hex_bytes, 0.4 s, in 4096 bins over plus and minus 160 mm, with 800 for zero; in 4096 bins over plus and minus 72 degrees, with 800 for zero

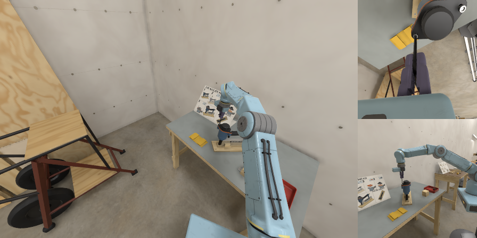R 287 495 639, 0 100 -1, 35 -1 -94, 4. Camera 1583, 0 63 78, 100 0 0

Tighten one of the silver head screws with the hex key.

8097C57F2806804D01FFF
